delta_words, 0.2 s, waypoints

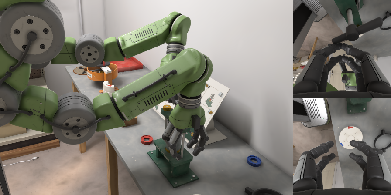R 118 495 635, 0 100 0, 94 0 35, 38, tips 18 -27 146, 18 27 146, -18 27 146, -18 -27 146. L 93 427 818, -6 84 -54, 99 -1 -13, 0, tips 18 3 146, 18 -6 146, -18 -5 147, -18 4 146. Base. Camera 756, 1 46 89, 100 -2 0

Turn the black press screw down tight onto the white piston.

R right 1 away 1 ccw 1t500500500i500501500m500500500r500500500 L left 17 down 3 away 33 cw 2t500470478i500541466m500544464r500457464 B500500500
